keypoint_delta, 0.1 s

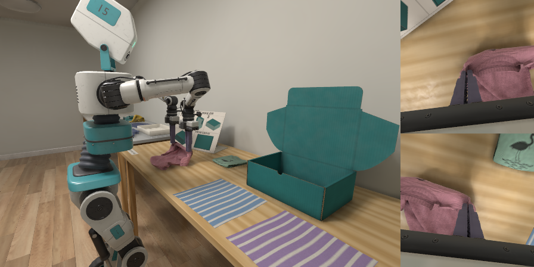R -66 318 1116, -1 100 0, 61 0 -79, 2. L -179 311 1285, 0 100 -1, 49 -1 -87, 3. Base. Camera 405, 0 20 98, 100 0 0

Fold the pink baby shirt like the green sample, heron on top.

R523518515498500503504500496 L521519517499501505504501497 B500500500
